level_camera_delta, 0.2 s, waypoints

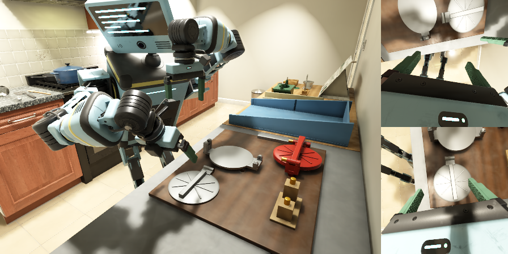R -52 319 546, 37 81 46, 87 -12 -49, 110. L -20 199 701, 0 100 0, -84 0 -54, 110. Base. Camera 452, -1 39 92, 100 3 0

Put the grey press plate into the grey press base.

R525500508494503511500 L500500500 B500500500
